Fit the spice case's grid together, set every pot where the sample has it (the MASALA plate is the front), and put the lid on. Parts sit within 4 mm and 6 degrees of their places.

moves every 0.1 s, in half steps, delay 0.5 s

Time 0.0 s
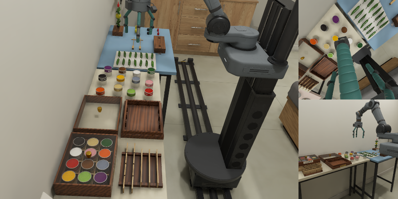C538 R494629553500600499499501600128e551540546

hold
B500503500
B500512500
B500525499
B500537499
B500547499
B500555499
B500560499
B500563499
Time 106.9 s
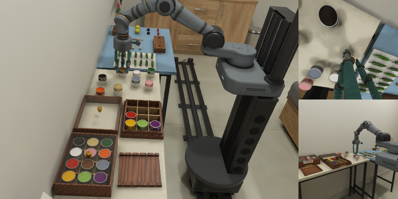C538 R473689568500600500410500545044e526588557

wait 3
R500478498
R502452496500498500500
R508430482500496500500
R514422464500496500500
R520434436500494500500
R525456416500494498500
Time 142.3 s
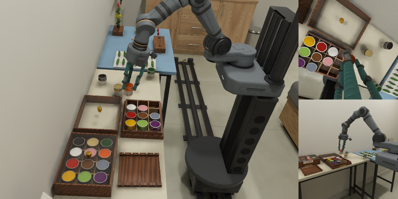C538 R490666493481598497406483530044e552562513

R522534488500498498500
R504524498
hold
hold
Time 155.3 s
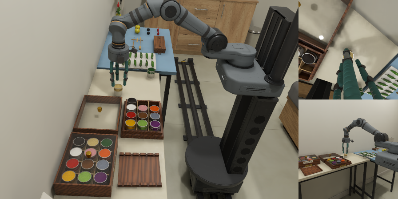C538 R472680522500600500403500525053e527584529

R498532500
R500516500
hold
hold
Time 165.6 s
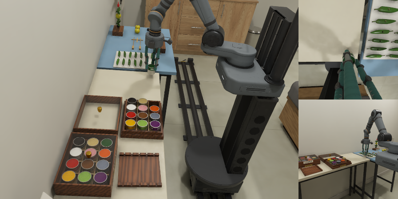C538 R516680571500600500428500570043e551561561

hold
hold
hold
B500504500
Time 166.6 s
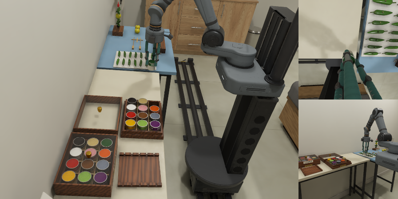C538 R516674571500600499428501570043e556558559

B500562500
B499561500
B499556500
B499549500
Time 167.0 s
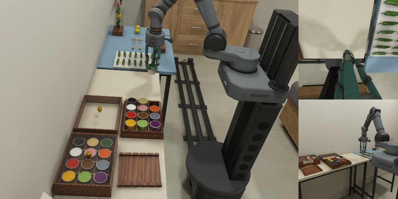C538 R516674556500600500429500570043e556558544

B499539500
B500528500
B500514500
hold
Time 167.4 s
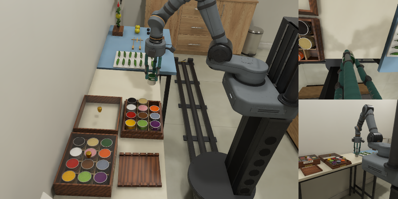C538 R516674529500600500428500570043e556558517

hold
hold
hold
hold
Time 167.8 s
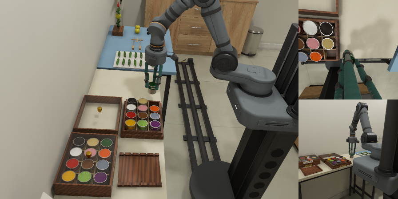C538 R516674510500600500428500570043e556558498

hold
hold
R502486492500488500500
R502476482500474500500
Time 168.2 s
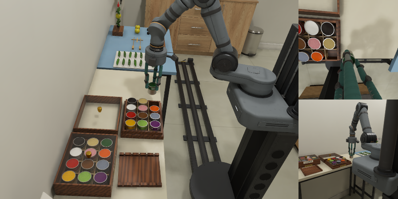C538 R516674511500600500428500570043e557558498

R506478470500468500500
R506486462500468500500
R506494458500468498500
R506500456500468498500
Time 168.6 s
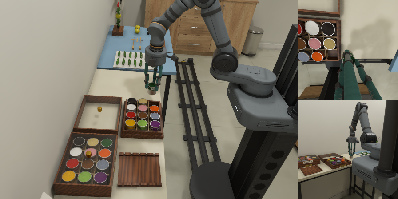C538 R516674510500600500428500570043e556558498

R506504456500466500500
R506506460498468500500
R504514468498472500500
R502520480500478500500
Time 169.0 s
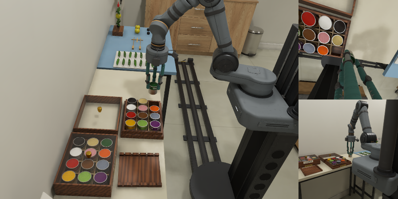C538 R517670504500600500415500553043e560556494

R502514490500488500500
hold
hold
hold
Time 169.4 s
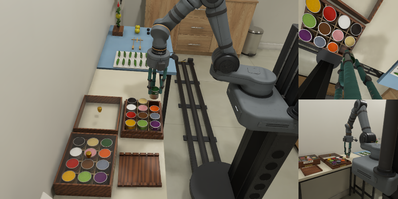C538 R518671495500600500405500530043e561555490

hold
hold
hold
R500500502
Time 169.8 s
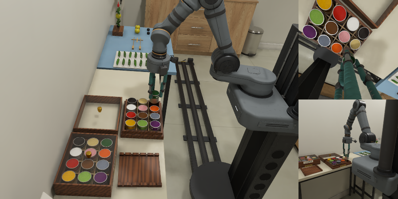C538 R519673492500600500402500520043e559556488

hold
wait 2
R502518500
R504538500
R502548500
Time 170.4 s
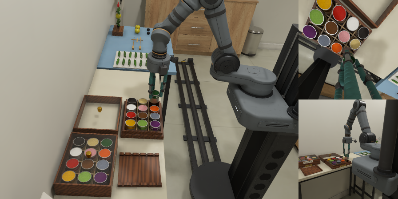C538 R519673492500600500402500520043e559556489

R500546500
R500538500
R500526500
R500512500
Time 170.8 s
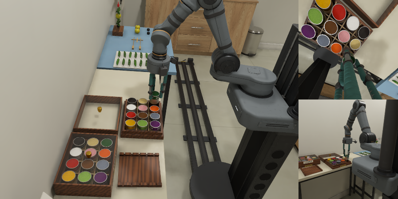C538 R519676492500600500402500520043e558556489

hold
hold
R500500500500500500511
hold
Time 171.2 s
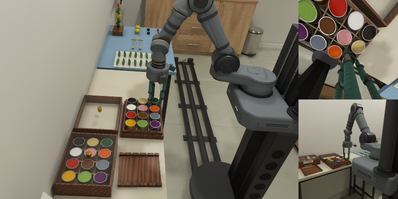C538 R519686492500600500402500520043e551561489

hold
hold
hold
hold
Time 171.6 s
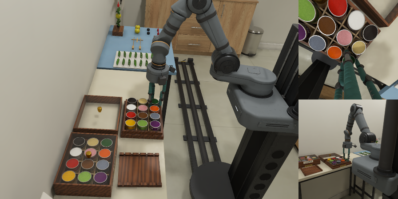C538 R519687492500600500402500520043e549561489

R500476500
R496452498500504500500
R476436492500512502500
R450434482500520502477
R424450472500526502500
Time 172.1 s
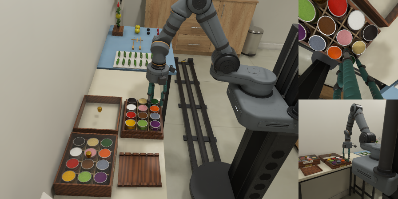C538 R519687492500600500402500520054e549561489

R408472467498528504500
R400490465498526504500
R398498465500526504500
R398500465500526506500
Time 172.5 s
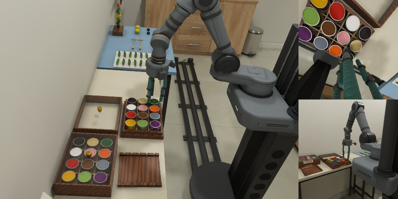C538 R517678492499600500403499524054e555558488

R396500463498526506500
R396500465498526506500
R398504465498526506500
R404510467498524506500
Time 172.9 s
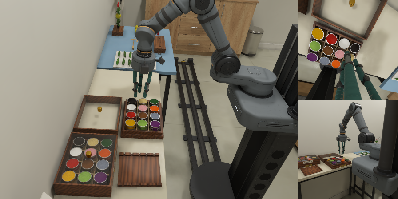C538 R498670485497600499409498542031e549561484

R412518471498522506500
R438528480498518506500
R464532488500512506500
R484520496500506504500
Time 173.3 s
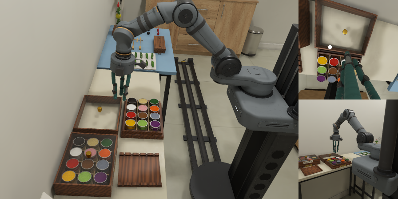C538 R476670477495600500420496559031e535573478

hold
hold
hold
hold
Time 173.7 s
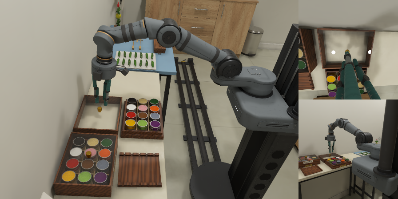C538 R459674471493600499431496572031e523592474

R498520500
R496538502
R496542502
R496532500
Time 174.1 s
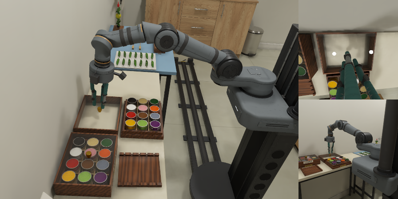C538 R457677471491600500433494574031e522594473

R498516500
hold
R500500500
hold
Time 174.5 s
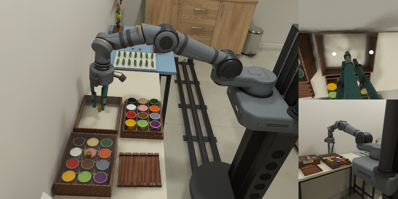C538 R456681471491600500433494574031e521596473

R500500500500500500469
hold
hold
hold
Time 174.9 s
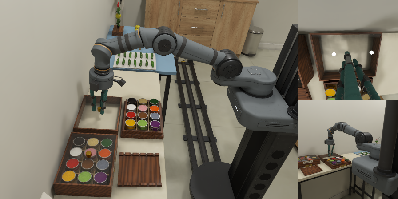C538 R456685471491600500433494574031e520598473

hold
hold
hold
hold
